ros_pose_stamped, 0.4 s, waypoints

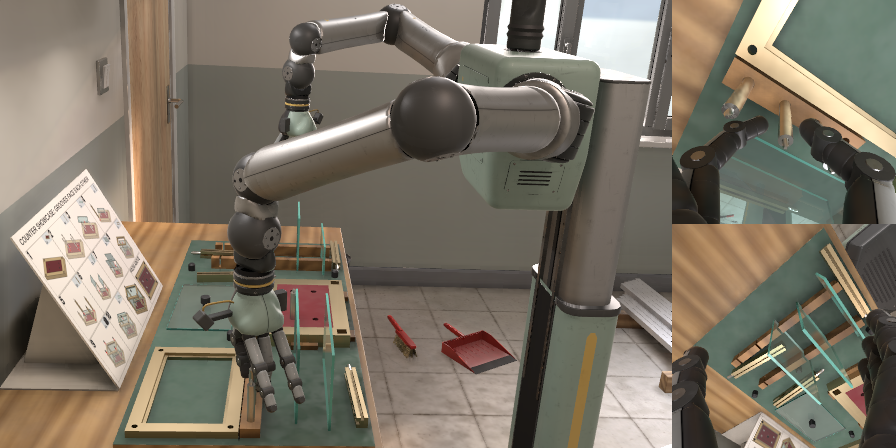R 458 -386 221, 0 0 -100, -82 57 0, 126, tips 0 -75 145, 23 74 147, 0 74 147, -23 74 147. L 521 345 79, 0 -1 -100, 50 -87 0, 25, tips 0 22 145, 23 -103 129, 0 -21 147, -23 -102 130. Base. Camera 479 1323 656, -7 -95 -32, -100 6 5
right_pose: {position: {x: 0.4581, y: -0.3855, z: 0.2205}, orientation: {x: 0.462, y: -0.887, z: 0.002, w: 0.001}}
right_gripper: {position: 0.1261}
right_thumb: {thumb_x: 0.0000, thumb_y: -0.0753, thumb_z: 0.1451}
right_index: {index_x: 0.0230, index_y: 0.0736, index_z: 0.1467}
right_middle: {middle_x: 0.0000, middle_y: 0.0736, middle_z: 0.1467}
right_ring: {ring_x: -0.0230, ring_y: 0.0736, ring_z: 0.1467}
left_pose: {position: {x: 0.5211, y: 0.3454, z: 0.0793}, orientation: {x: 0.966, y: 0.257, z: -0.003, w: 0.002}}
left_gripper: {position: 0.0255}
left_thumb: {thumb_x: 0.0000, thumb_y: 0.0222, thumb_z: 0.1449}
left_index: {index_x: 0.0230, index_y: -0.1028, index_z: 0.1290}
left_middle: {middle_x: 0.0000, middle_y: -0.0210, middle_z: 0.1465}
left_ring: {ring_x: -0.0230, ring_y: -0.1021, ring_z: 0.1296}
base: {forward: 0.0000, left: 0.0000, turn_left: 0.000}

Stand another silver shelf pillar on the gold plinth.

right_pose: {position: {x: 0.4579, y: -0.3855, z: 0.2207}, orientation: {x: 0.462, y: -0.887, z: 0.002, w: 0.000}}
left_pose: {position: {x: 0.5212, y: 0.3457, z: 0.0784}, orientation: {x: 0.966, y: 0.258, z: -0.002, w: 0.003}}
left_gripper: {position: 0.0156}
left_thumb: {thumb_x: 0.0000, thumb_y: 0.0172, thumb_z: 0.1450}
left_index: {index_x: 0.0230, index_y: -0.1025, index_z: 0.1287}
left_middle: {middle_x: 0.0000, middle_y: -0.0160, middle_z: 0.1465}
left_ring: {ring_x: -0.0230, ring_y: -0.1022, ring_z: 0.1295}
